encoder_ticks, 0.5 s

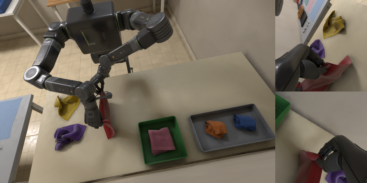R joints 87 16 -84 82 57 -86 74, 559 -28 196, -13 1 -99, 98 -15 -14, 2, tips 15 40 123, 18 58 125, 4 55 126, -12 50 122, -27 52 109. L joints 115 24 -119 126 58 -31 27, 360 -33 196, 35 1 -94, -3 100 0, 0, tips 16 -40 125, 21 -50 126, 2 -48 126, -13 -48 122, -28 -49 109. Torso joints 325. Base. Camera 824 210 910, -50 -2 -87, 14 99 -10
3038,2236,1091,2984,2699,1068,2888,2,15,40,123,18,58,125,4,55,126,-12,50,122,-27,52,109,3356,2323,694,3477,2713,1691,2358,0,16,-40,125,21,-50,126,2,-48,126,-13,-48,122,-28,-49,109,325,0,0,2048

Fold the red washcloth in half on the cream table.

2999,2134,1049,2896,2658,1110,2931,0,19,69,109,20,40,118,4,47,121,-12,50,122,-27,52,109,3283,2435,632,3516,2585,1710,2333,0,20,-73,108,19,-30,116,5,-39,120,-12,-47,122,-28,-49,109,325,0,0,2048
